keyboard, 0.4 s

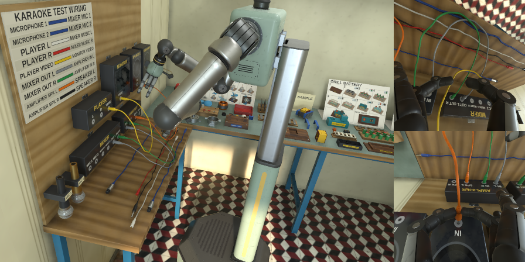R -209 519 1388, -37 92 11, -10 8 -99, 7, tips 0 -14 130, 23 77 146, 0 10 132, -23 77 146. L -103 670 1171, -39 92 -7, 16 -1 -99, 20, tips 0 20 129, 23 -103 129, 0 -18 130, -23 -101 131. Base. Camera 821, 4 48 88, 100 -9 0

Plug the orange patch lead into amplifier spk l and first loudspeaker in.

R> a16 f1 w4 x7 L> x1
